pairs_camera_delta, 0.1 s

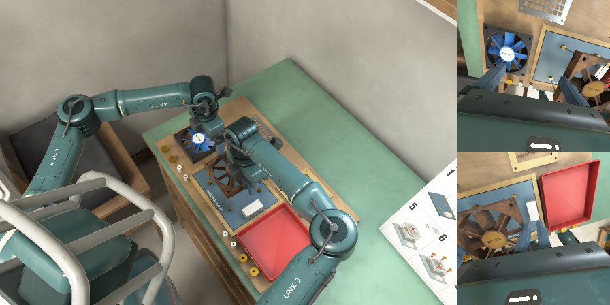R 56 94 1028, 13 66 74, 55 58 -61, 15. L -57 -41 1123, 3 53 85, 57 69 -45, 109. Base. Camera 1854, -3 -54 -84

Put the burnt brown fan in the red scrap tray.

R: position x=-3 y=-6 z=-3 rotation rx=+0.4 ry=-0.2 rz=+0.1 grip=+1 | L: position x=+3 y=+0 z=-8 rotation rx=-0.7 ry=+0.7 rz=+0.1 grip=+1 | base forward=+0 left=+0 turn_left=+0.0
